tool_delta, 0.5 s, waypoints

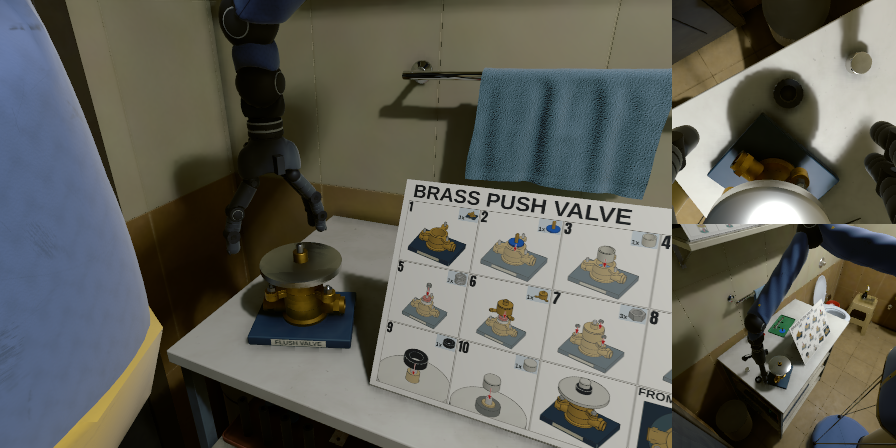R -125 344 731, 0 100 0, 85 0 53, 148, tips 0 -86 176, 15 84 178, -15 85 178. Camera 1276, -2 42 91, 100 4 0

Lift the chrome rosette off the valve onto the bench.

R472497450500500500499t500500500i500500500m500500500
